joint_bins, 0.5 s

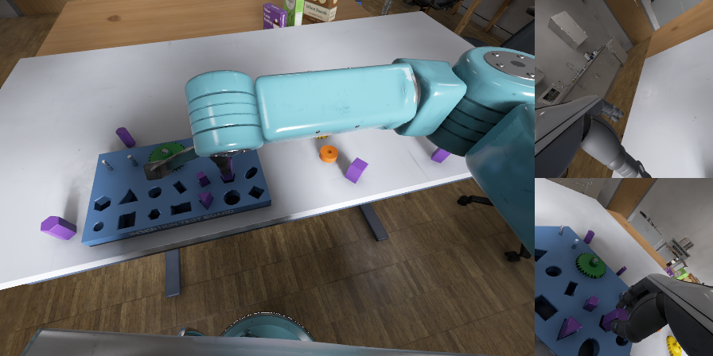R joints 99 2 -88 108 50 -91 85, 443 101 82, 0 -1 -100, 94 34 0, 16, tips 15 31 124, 22 62 125, 4 63 125. L joints 120 96 -77 126 66 -114 79, 373 516 221, 0 0 -100, -44 -90 0, 96, tips 15 12 123, 21 -106 124, 4 -106 125. Torso joints 207. Camera 182 4 427, 55 3 -83, 5 -100 0

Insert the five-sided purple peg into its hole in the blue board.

127 127 128 126 126 128 130 4 128 123 130 128 131 129 128 129 129 128 128 128 128 128 128 128 255 128 128 128 128 128 128 128 128 128 128
